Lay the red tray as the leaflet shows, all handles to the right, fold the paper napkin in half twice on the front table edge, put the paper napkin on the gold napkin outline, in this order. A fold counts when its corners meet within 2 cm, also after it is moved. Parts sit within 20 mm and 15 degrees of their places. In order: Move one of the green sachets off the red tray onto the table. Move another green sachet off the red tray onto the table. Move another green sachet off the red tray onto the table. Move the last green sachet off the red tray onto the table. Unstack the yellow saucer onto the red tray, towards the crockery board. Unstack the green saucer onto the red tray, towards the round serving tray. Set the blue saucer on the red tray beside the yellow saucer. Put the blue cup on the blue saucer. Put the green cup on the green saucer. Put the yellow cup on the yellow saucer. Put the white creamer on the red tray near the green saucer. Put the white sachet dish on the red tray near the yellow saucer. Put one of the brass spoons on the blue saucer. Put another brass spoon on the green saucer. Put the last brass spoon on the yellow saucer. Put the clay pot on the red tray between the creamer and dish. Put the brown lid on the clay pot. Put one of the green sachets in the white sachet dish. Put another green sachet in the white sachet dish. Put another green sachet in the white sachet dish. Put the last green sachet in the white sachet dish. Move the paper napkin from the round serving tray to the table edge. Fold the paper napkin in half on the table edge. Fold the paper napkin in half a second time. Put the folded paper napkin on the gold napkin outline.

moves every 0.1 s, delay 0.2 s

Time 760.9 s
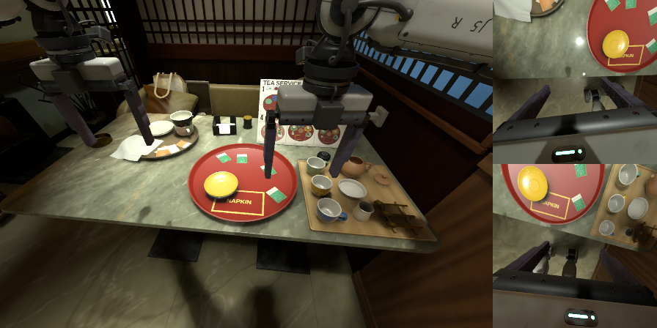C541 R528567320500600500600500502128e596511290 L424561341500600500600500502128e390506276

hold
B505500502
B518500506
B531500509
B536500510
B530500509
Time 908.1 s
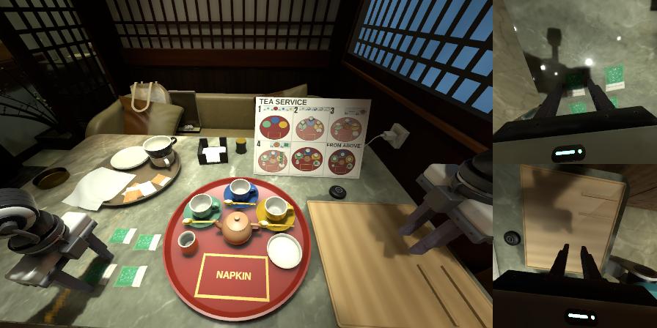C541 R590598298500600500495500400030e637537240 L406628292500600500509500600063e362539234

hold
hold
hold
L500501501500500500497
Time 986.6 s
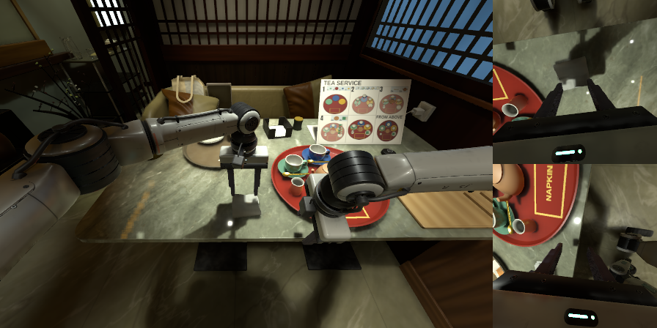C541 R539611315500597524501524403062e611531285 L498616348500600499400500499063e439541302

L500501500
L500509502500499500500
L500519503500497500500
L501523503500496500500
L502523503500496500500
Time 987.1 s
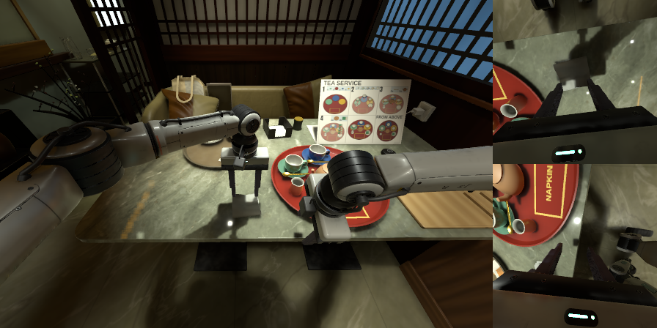C541 R539611315500597524501524403062e611531286 L499620348500600499400500497063e440544302

L501517502501497500500
L500511501501498500500
L500506501
hold
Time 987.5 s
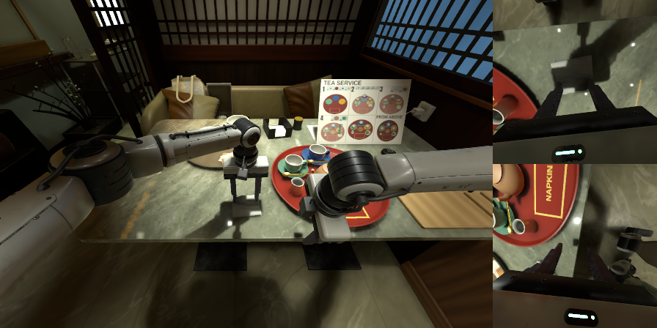C541 R539611315500597524501524403062e611531285 L499627349500600500400500492063e442548302

hold
L499501490500499500500
L499501479
L498501469500498500500e478496500
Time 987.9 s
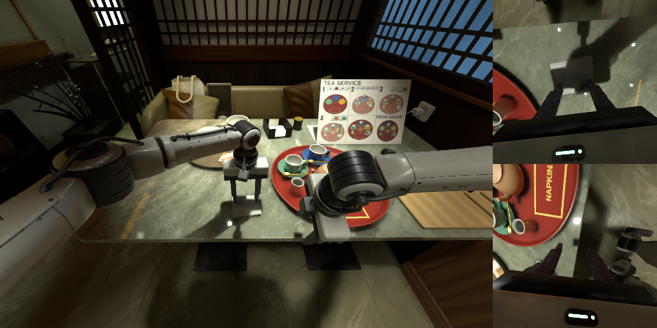C541 R539611315500597524501524403062e611531285 L499628348500600500400500491063e441548302

L498501464e477495499
L497501464499498500500e481497499
L497501468499498500500
L498501475
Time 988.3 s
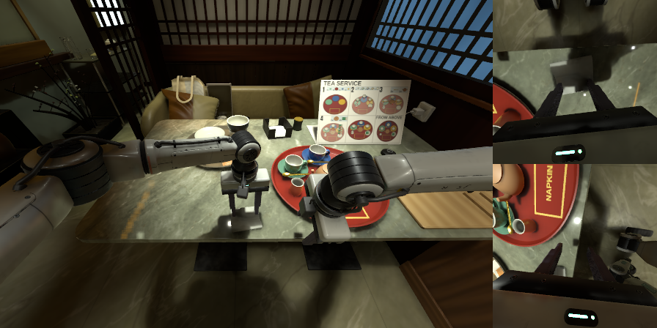C541 R539612315500597524501524403062e611531286 L498628334500600501401500489063e431547302

L499499482499499500500
L499487491
L496473497499499500500
L482466499499497500500
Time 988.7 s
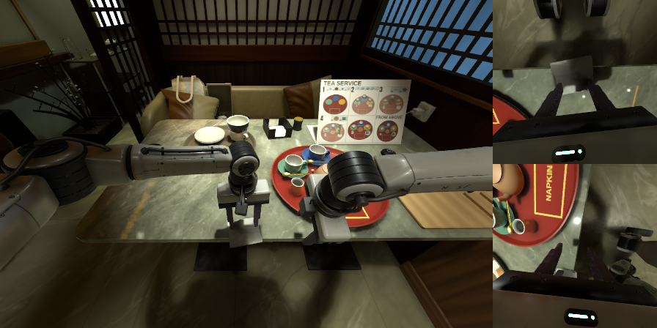C541 R539612315500597524501524403062e611531285 L498626326500600500401500487063e427546301

R498500500501500500500 L465467499500494500500
R488502498504500500500 L453474499500493500500e456483488
R475505496508500500500 L447481498499493500500
R463508494512500500500 L444485498499493500500
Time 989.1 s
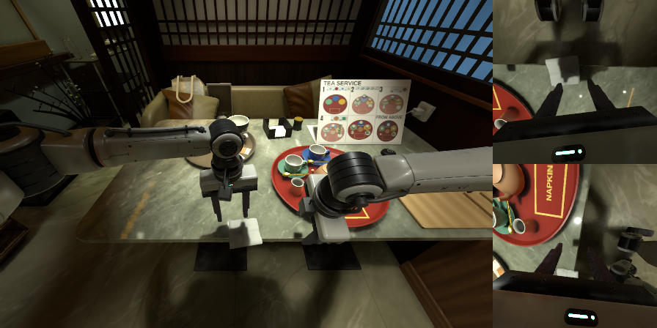C541 R537612314500596527501527404062e609531287 L484612325501600500402501480063e413538298

R455510492515500500500e446508533 L445487497499493500500
R451509491517500500500e436513533 L452488497499493501500
R452508492516500500500e431518526 L460490498500494501500
R458507492514500501500 L470493499500496501500
